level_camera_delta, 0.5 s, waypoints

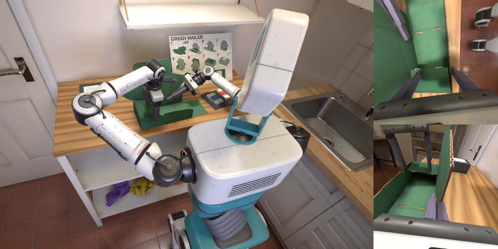R -30 717 906, -81 46 -37, -41 0 91, 2. L -109 690 767, -10 98 15, 41 18 -89, 100. Base. Camera 767, 7 71 70, 100 -9 0

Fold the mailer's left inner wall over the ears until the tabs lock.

R500502499500499500498 L476552492475500500499 B500500500
